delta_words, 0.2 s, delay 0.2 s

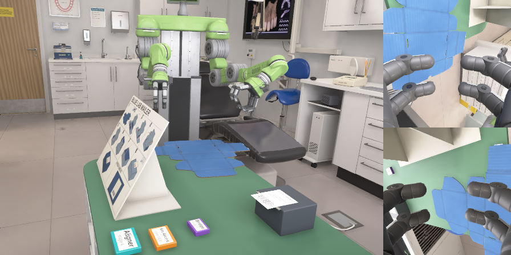R -121 259 1224, 5 83 -56, -9 56 82, 43, tips 18 -30 131, 18 30 131, -18 30 131, -18 -30 131. L 200 259 1299, -71 67 -23, -64 -74 -20, 27, tips 18 22 130, 18 -22 130, -18 -22 130, -18 22 130. Base. Camera 1216, 1 27 96, 100 -3 0

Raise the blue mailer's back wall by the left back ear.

R down 40t500500500i500500500m500500500r500500500 L down 39 tipaway 0 open 1t500500500i500500500m500500500r500500500 B500500500
